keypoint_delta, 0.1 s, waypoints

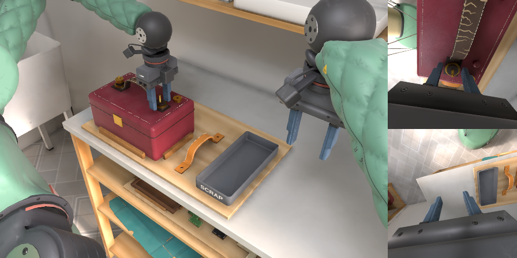R 192 396 451, 0 100 0, -77 0 64, 50. L -100 551 815, 0 100 0, 63 0 77, 45. Camera 708, -1 63 78, 100 1 0

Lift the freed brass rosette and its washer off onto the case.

R500500500 L500500500476500470527500531
